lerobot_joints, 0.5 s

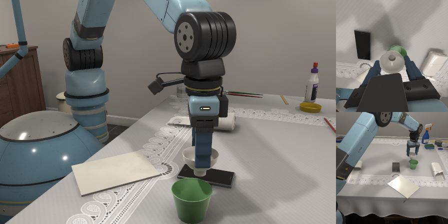R joints 84 47 1 74 -1 60 -58, 252 -790 138, 0 0 -100, -43 -90 0, 67. Camera -20 -1235 405, 39 86 -33, 91 -42 -1
{"j1.pos": 83.8, "j2.pos": 46.9, "j3.pos": 0.8, "j4.pos": 73.6, "j5.pos": -0.8, "j6.pos": 59.7, "j7.pos": -57.7, "grip.pos": 71}

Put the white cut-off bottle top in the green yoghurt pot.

{"j1.pos": 85.5, "j2.pos": 48.3, "j3.pos": 0.6, "j4.pos": 73.1, "j5.pos": -0.7, "j6.pos": 58.8, "j7.pos": -59.0, "grip.pos": 68}
